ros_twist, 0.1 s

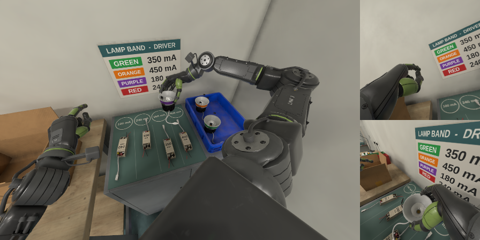R 437 -362 1107, -3 61 -79, 100 6 1, 69, tips 15 5 124, 21 90 125, 4 87 125, -12 86 121, -27 86 110. L 506 -46 1123, 57 -50 -65, -68 15 -71, 0, tips 33 -78 95, 29 -110 121, 5 -40 64, -10 -38 59, -22 -37 54. Base. Head -47 47. Camera 77 -61 1446, 47 -50 -73, -73 -69 0

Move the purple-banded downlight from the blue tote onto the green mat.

right_twist: {linear: {x: 0.045, y: -0.015, z: -0.031}, angular: {x: 0.01, y: 0.02, z: -0.71}}
right_gripper: {position: 0.054}
right_thumb: {thumb_x: 0.000, thumb_y: 0.000, thumb_z: 0.000}
right_index: {index_x: 0.000, index_y: 0.000, index_z: 0.000}
right_middle: {middle_x: 0.000, middle_y: 0.000, middle_z: 0.000}
right_ring: {ring_x: 0.000, ring_y: 0.000, ring_z: 0.000}
right_little: {little_x: 0.000, little_y: 0.000, little_z: 0.000}
left_twist: {linear: {x: 0.000, y: 0.000, z: 0.000}, angular: {x: 0.00, y: 0.00, z: 0.00}}
left_gripper: {position: 0.000}
left_thumb: {thumb_x: 0.000, thumb_y: 0.000, thumb_z: 0.000}
left_index: {index_x: 0.000, index_y: 0.000, index_z: 0.000}
left_middle: {middle_x: 0.000, middle_y: 0.000, middle_z: 0.000}
left_ring: {ring_x: 0.000, ring_y: 0.000, ring_z: 0.000}
left_little: {little_x: 0.000, little_y: 0.000, little_z: 0.000}
cmd_vel: {linear: {x: 0.000, y: 0.000}, angular: {z: 0.00}}
head: {pan: 0.00, tilt: 0.00}
